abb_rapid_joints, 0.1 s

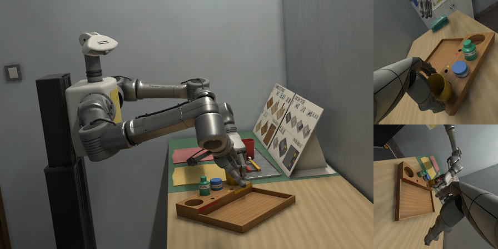R joints 17 85 -1 73 133 -90 -109, 531 -619 966, 45 18 -87, -9 98 15, 104, tips 9 -10 133, 25 112 135, 6 113 135, -11 113 131. L joints 88 11 -85 88 67 -45 32, 562 -273 864, 0 1 -100, -31 95 0, 74, tips 11 -6 134, 26 -96 135, 7 -95 135, -11 -46 63. Torso joints 643. Base. Camera 396 -1998 1416, 0 98 -20, 100 -2 -10
T_ROB_R: MoveAbsJ [16.6,85.5,-0.6,73.1,133.1,-89.9,-108.7], vmax, fine, tool0;
T_ROB_R: g_MoveTo 103.7;
T_ROB_R: Set_thumb [8.8,-10.0,133.1];
T_ROB_R: Set_index [24.9,112.4,134.9];
T_ROB_R: Set_middle [6.5,112.8,135.3];
T_ROB_R: Set_ring [-11.4,113.2,131.3];
T_ROB_L: MoveAbsJ [87.9,11.4,-84.9,88.4,67.1,-45.0,31.9], vmax, fine, tool0;
T_ROB_L: g_MoveTo 73.5;
T_ROB_L: Set_thumb [11.3,-5.8,133.9];
T_ROB_L: Set_index [25.7,-96.0,135.3];
T_ROB_L: Set_middle [6.8,-95.1,135.2];
T_ROB_L: Set_ring [-10.7,-45.8,63.1];
Set_torso [643.3];
Set_base [0.0,0.0,0.0];

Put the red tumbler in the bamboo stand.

T_ROB_R: Set_thumb [8.8,-9.9,133.1];
T_ROB_R: Set_index [24.9,112.2,134.9];
T_ROB_R: Set_middle [6.5,112.7,135.4];
T_ROB_R: Set_ring [-11.4,113.1,131.4];
T_ROB_L: g_MoveTo 81.2;
T_ROB_L: Set_thumb [11.1,-1.9,133.7];
T_ROB_L: Set_index [25.7,-100.0,135.2];
T_ROB_L: Set_middle [6.8,-99.2,135.2];
T_ROB_L: Set_ring [-10.7,-44.8,69.1];
